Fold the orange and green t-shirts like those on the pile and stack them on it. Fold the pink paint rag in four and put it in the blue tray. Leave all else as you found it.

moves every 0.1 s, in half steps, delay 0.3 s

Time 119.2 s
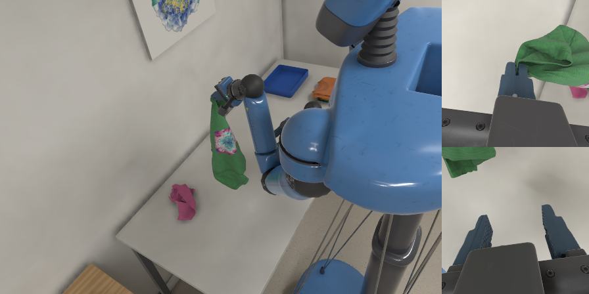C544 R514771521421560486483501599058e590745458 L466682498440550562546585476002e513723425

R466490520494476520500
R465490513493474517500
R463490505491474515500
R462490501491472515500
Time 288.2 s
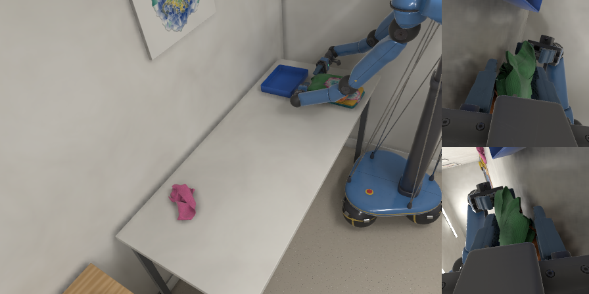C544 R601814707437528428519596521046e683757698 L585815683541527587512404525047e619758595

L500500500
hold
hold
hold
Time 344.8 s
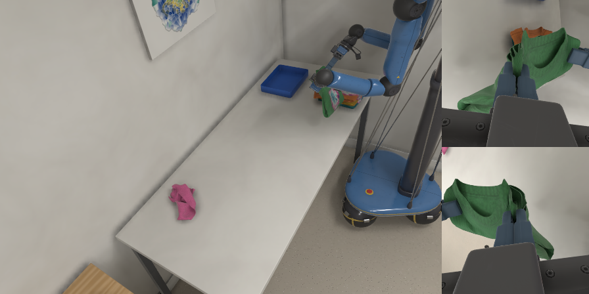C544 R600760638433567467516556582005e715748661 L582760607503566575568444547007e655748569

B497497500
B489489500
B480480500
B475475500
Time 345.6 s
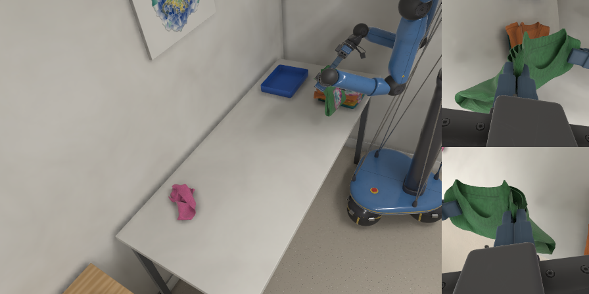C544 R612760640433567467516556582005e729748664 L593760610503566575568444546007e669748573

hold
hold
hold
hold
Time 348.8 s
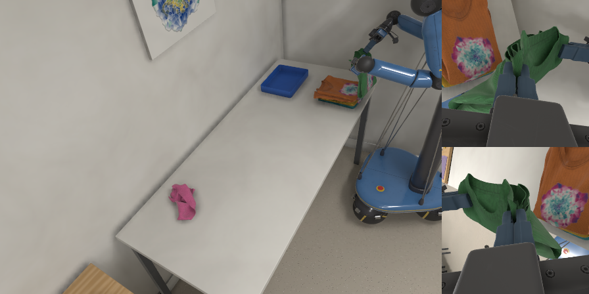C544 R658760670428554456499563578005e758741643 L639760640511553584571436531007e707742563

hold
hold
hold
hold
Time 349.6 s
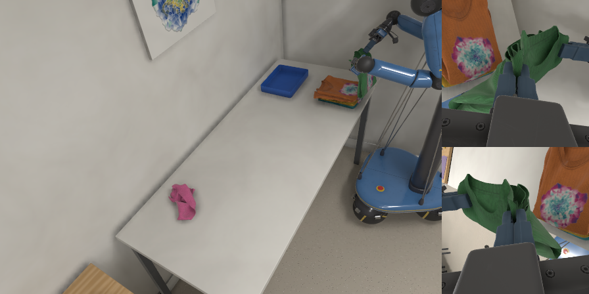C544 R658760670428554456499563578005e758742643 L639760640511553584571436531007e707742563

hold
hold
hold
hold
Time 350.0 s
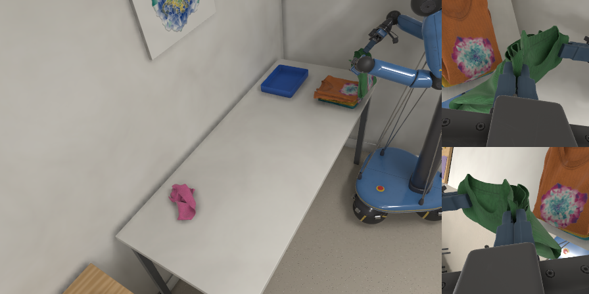C544 R658760670428554456499563578005e758742643 L639760640511553584571436531007e707742563

hold
hold
hold
hold
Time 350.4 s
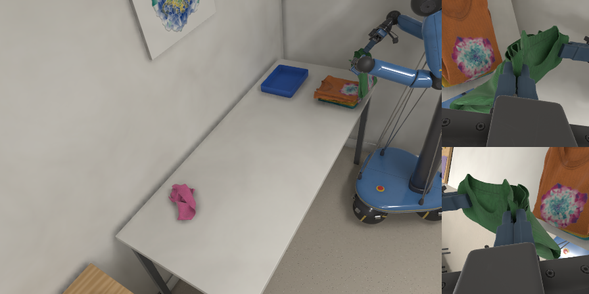C544 R658760670428554456499563578005e758742643 L639760640511553584571436531007e707742563

R516506495498500498500 L514506495498502498500
R529514490496500496500 L529514490498502496500
R525520492496500496500 L527518490498500494500
R514524495496498494500 L514522495496500494500
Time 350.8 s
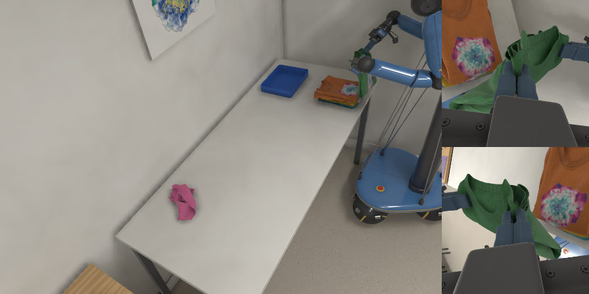C544 R659760670428554455499563578005e759741641 L640760640512553584571436531007e707742563

R504526500496500494500 L502528500
R494528506496500496500 L492528505498500496500
R477526514496498496500 L479524514498500494500
R466522521494498496500 L466520521498502494500
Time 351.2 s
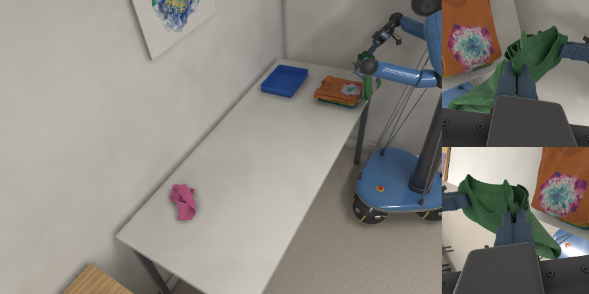C544 R663765669431555454502565576005e759740639 L644765638514555583568434532007e710741561

R460518527494498498500 L458518525498502494500
R456516529494498498500 L456518529500502494500
R456516529494498498500 L456516529501502492500
R458516529494498498500 L456516527501502492500
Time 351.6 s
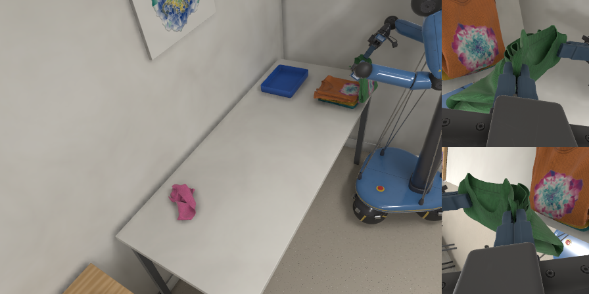C544 R658771672433556451503568573005e753744646 L639770642517555582566432532007e701744564

R460522527492498497500 L458522525499502492500
R462528525492500495500 L462528525499502492500
R464532523492500493500 L464532523499502492500
R466534523492498493500 L466534521497502490500
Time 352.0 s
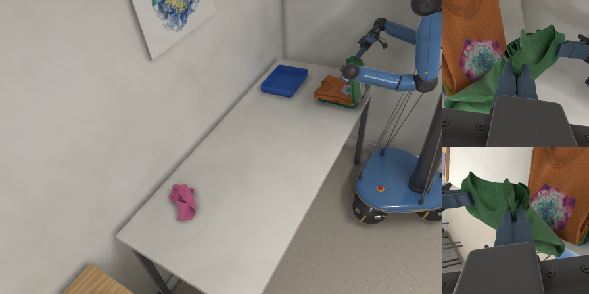C544 R648775679435555447503571570005e744747656 L629775648521554582562428531007e688747569

R466536523492498493500 L466536521497502490500
R466536523492500493500 L464536521497500490500
R466534521490500493500 L466534521497500490500
R468534520490498493500 L468534520499502490500
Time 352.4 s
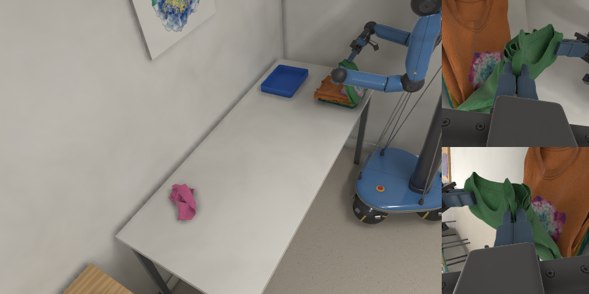C544 R640782684438554443506575565005e734748665 L621782653527554580557424532007e677748574

R473536518490498493500 L471536518499502488500
R475536516491500491500 L475536516497500488500
R477536516491500491500 L477536514497500488500
R479536516490500493500 L477536514497500488500
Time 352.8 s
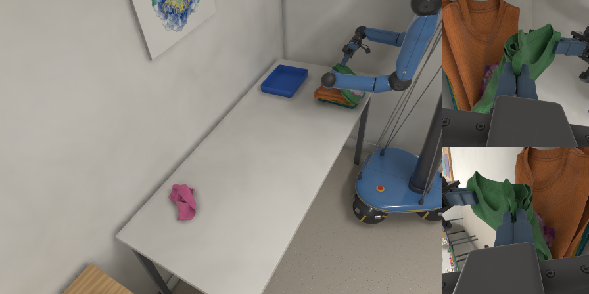C544 R633790689441553439509580560005e725747673 L614790658532552579551420532007e665747579

R479536516490500493500 L477534514497500488500
R479534514491498491500 L477534512497502490500
R481530511492498493500 L481530511497502490500
R485526509492500495500 L485526509499500490500
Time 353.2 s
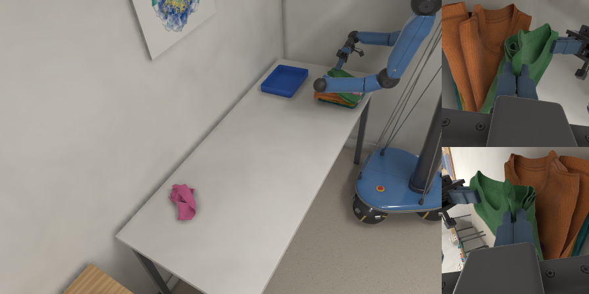C544 R627799692444551435514583554005e716745681 L608799662537551578543416534007e654745584

R489524509492500495500 L487524507499500490500
R491522509492500495500 L490522505499500492500
R494512504496500496500 L494512504498500496500
L498504502
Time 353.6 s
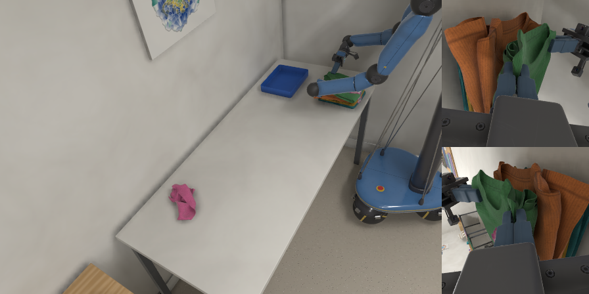C544 R623805695447549431517586548005e707741689 L604805664542549577537414535007e643741589

hold
R502498500
hold
hold
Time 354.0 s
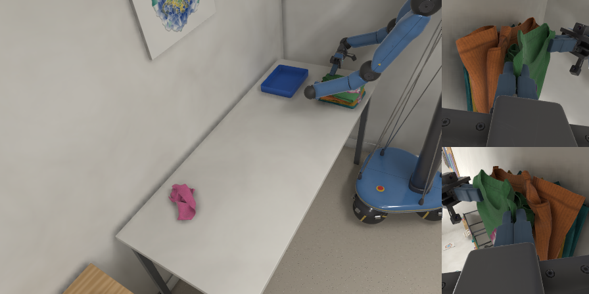C544 R622808695449549429519587546005e705740691 L603808665544548576534413536007e640739591

L500500500500500498500
hold
hold
hold
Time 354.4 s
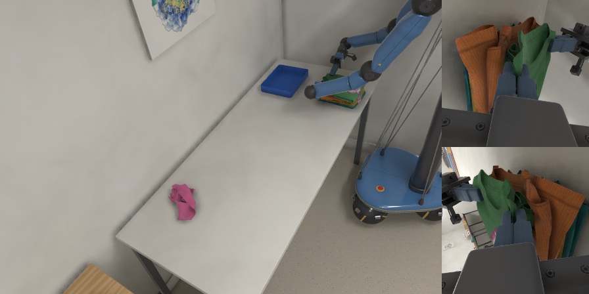C544 R622808695449549429519587546005e705740691 L603808665543548576534413536007e640739591

hold
hold
R500500500 L500500502
hold
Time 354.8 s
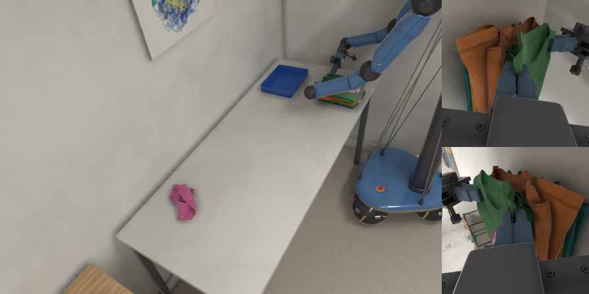C544 R622808695449549429519587546005e705740691 L603808665544548576534413536007e640739591

hold
hold
hold
hold
hold
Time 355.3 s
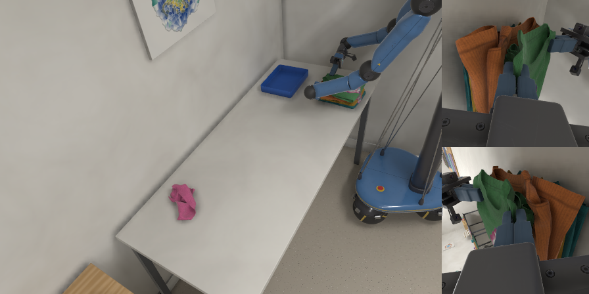C544 R622808695449549429519587546005e705740691 L603808665544548576534413536007e640739591

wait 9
R498506504494500498500 L496506500500500496500
R498510506492500495500 L494510500501500492500
hold
R500504502 L498502500498500498500
hold
hold
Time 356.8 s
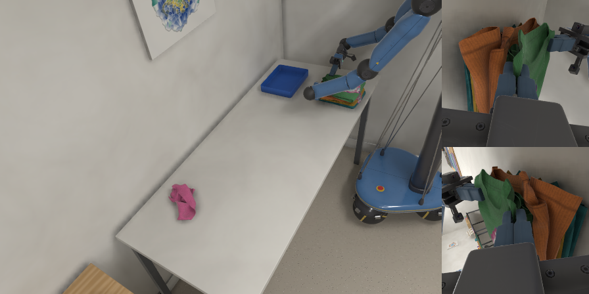C544 R622809696450547428520588543005e702738694 L602809665545546576531412535007e635736593

hold
hold
R500500500498500500520 L500500500500500498518
hold
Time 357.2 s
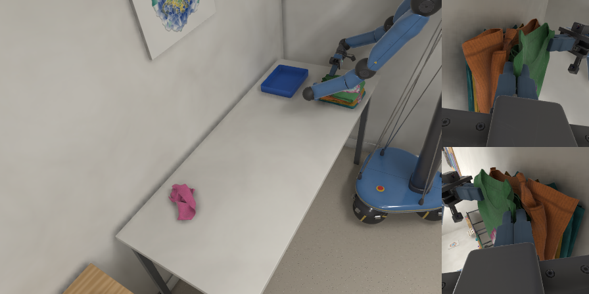C544 R622809696450547428521588543005e701737694 L602809665545547576531412536007e635736593

hold
hold
R500498500
hold
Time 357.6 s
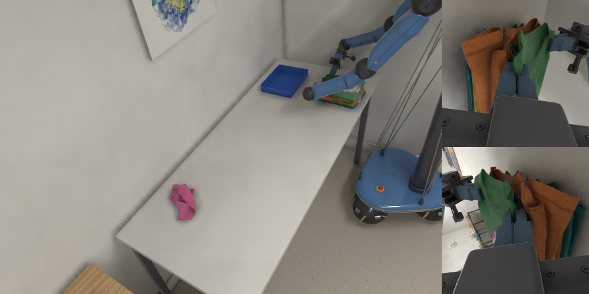C544 R622809696450547427521588543009e701737694 L602809665546547576530412536017e635736593

hold
hold
R504500504 L496500496
R511500515 L491500485
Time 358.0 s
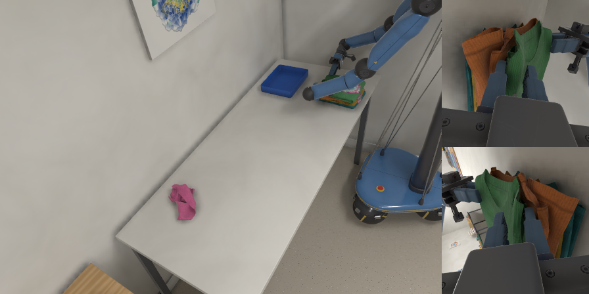C544 R622809696450547427521588543025e701737695 L602809665546547576530412536025e635736593

R514498521 L488498477
R516498523 L486498475
R518498521 L486498475
R523494520 L490494473
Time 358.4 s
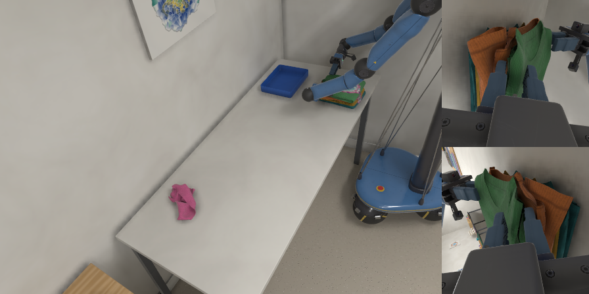C544 R624809699450547428521588543025e701737696 L601809662546546576530412536025e634735592

R531488514502500498500 L499488466498500500500
R539478511502500496500 L509478459496500500500
R546470505500500494500 L513470455494500500500
R550468506500500494500 L516468453494500500500
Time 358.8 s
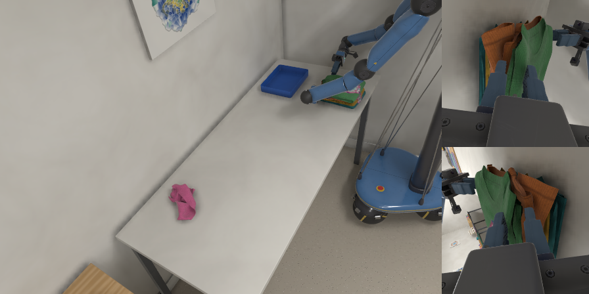C544 R629808704450548428521588543025e705738696 L598808656546547575530412536025e635737589

R540474505500500496500 L513474463
R518488501 L505488482498500498500
hold
hold
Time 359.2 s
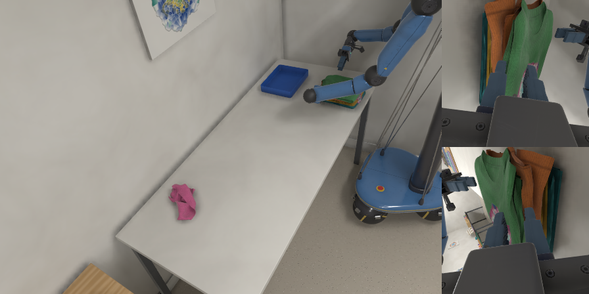C544 R639801705451550428525586544025e714743689 L601802646545550574530413540025e646742583

hold
hold
hold
R502496500 L504498500
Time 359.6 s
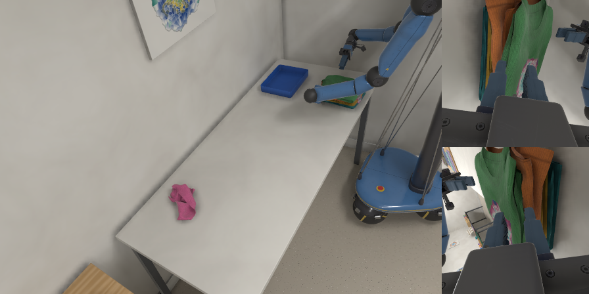C544 R639802705452550428525586544025e714743689 L601802646546550573529413540025e646742583

R502498500
hold
hold
hold
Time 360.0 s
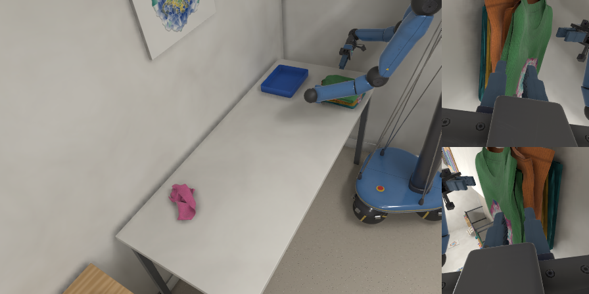C544 R639801705452550428525586544025e714743689 L602801646546550573529413540025e646742583

R513486485512502497500 L519486493493498510500
R526472472525504492500 L535472487485496519500
R535464463529504490500 L547464484480496523500
R537462463529504492500 L550462482480496525500
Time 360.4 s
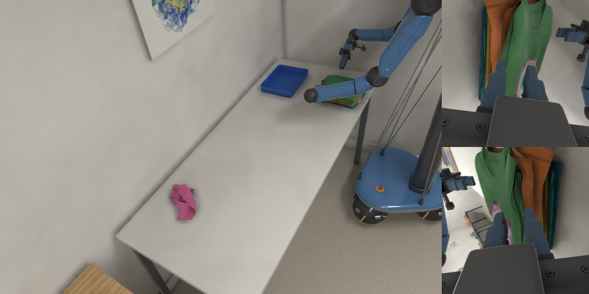C544 R640800704452553430526584547025e717744686 L602801646544553573532415542025e650744582

R535464465529506492500 L547464484480494525500
R533464466529506492500 L543464485480494523500
R531464468531504490500 L541464485478496522500
R531464468531504490500 L541464485478496522500
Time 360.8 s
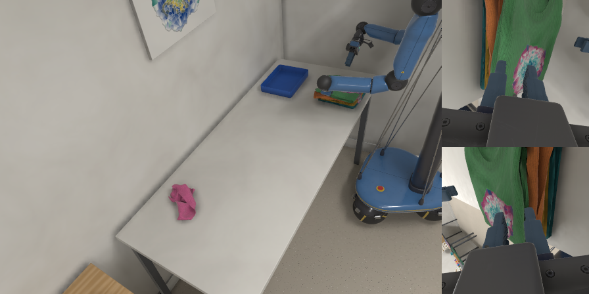C544 R648792696454571447534570563025e729748670 L613793642530571564544430556025e670748576

R533464466529504490500 L543462483480496523500
R537462465529504490500 L544462481480496523500
R537462467529504492500 L544462481480496523500
R535462467529504492500 L543462483480496523500
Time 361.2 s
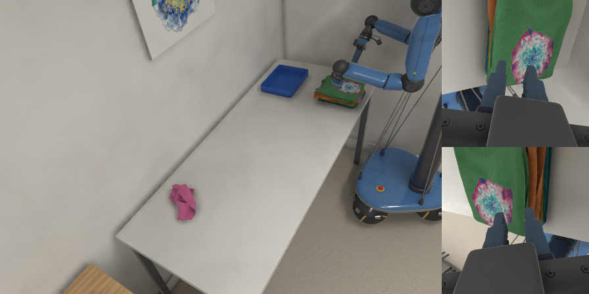C544 R655784689458585467541550576025e741748659 L622785638514584552553449568025e684748570

R533462466529504490500 L543462483478496522500
R532462468529504490500 L541462483478496522500
R521474482519502493500 L527474490487498515500
R506490494
